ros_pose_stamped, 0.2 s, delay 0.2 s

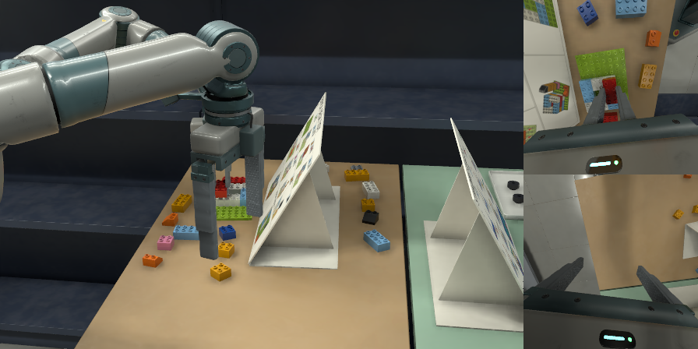R 713 -5 1131, 0 0 -100, 0 100 0, 128. L 340 604 883, 0 0 -100, -90 -43 0, 25. Base. Camera 1147 -775 1604, -41 82 -40, 90 44 -2
right_pose: {position: {x: 0.7130, y: -0.0051, z: 1.1312}, orientation: {x: 0.000, y: -1.000, z: 0.001, w: 0.001}}
right_gripper: {position: 0.1280}
left_pose: {position: {x: 0.3398, y: 0.6042, z: 0.8830}, orientation: {x: -0.845, y: 0.535, z: 0.000, w: 0.002}}
left_gripper: {position: 0.0247}
base: {forward: 0.0000, left: 0.0000, turn_left: 0.000}

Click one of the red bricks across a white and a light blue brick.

right_pose: {position: {x: 0.7126, y: -0.0057, z: 1.1314}, orientation: {x: 0.000, y: -1.000, z: 0.000, w: 0.001}}
left_pose: {position: {x: 0.3382, y: 0.6016, z: 0.8612}, orientation: {x: -0.845, y: 0.535, z: 0.000, w: 0.003}}
left_gripper: {position: 0.0000}
base: {forward: 0.0000, left: -0.0001, turn_left: 0.000}
